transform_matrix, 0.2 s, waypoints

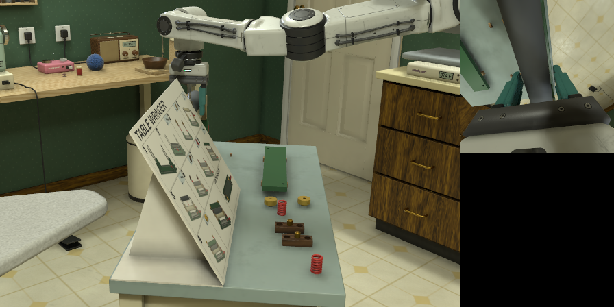R 933 208 145, 0 0 -100, 89 46 0, 58. Base. Camera 76 1376 517, 50 -80 -32, -84 -53 2
matrix: -0.461 0.887 -0.001 0.933 0.887 0.461 0.002 0.208 0.002 0.000 -1.000 0.145; gripper: 0.058
base: 0.000 0.000 0.000

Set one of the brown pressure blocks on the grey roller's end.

matrix: -0.461 0.888 0.004 0.932 0.888 0.461 0.003 0.208 0.001 0.005 -1.000 0.145
base: 0.000 0.000 -0.001
